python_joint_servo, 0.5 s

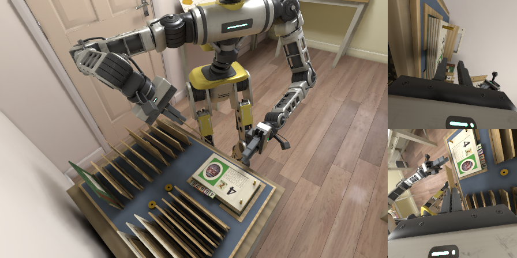R joints 76 80 -64 106 -59 84 6, 390 -289 265, 4 58 -82, 38 -76 -52, 2. L joints 24 21 -62 94 4 -1 -63, 449 -98 83, 54 -84 -6, 3 -5 100, 25. Torso joints 386. Base. Camera 804 -340 642, -69 14 -71, 28 96 -7
right.servo_j([1.325, 1.399, -1.110, 1.853, -1.021, 1.469, 0.103])
right.gripper.move(0.002)
left.servo_j([0.416, 0.367, -1.076, 1.638, 0.074, -0.019, -1.108])
left.gripper.move(0.025)
torso.move(0.386)
base.move(0.000, 0.000, 0.000)

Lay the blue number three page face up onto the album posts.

right.servo_j([1.221, 1.269, -1.201, 1.644, -0.791, 1.277, 0.045])
right.gripper.move(0.000)
left.servo_j([0.488, 0.367, -1.120, 1.542, 0.105, 0.319, -1.053])
left.gripper.move(0.036)
